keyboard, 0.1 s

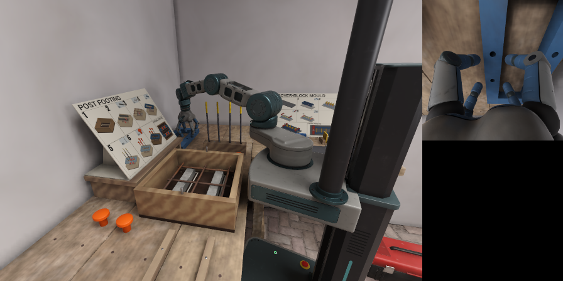R -159 415 1175, 4 99 13, -53 -9 84, 76, tips 0 -47 157, 48 0 158, 0 48 158, -48 0 157. Base. Camera 470, -1 37 93, 100 3 0

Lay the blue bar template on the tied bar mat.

> f9 x10 thumb 0 1 0 index -1 0 0 middle 0 -1 0 ring 1 0 0
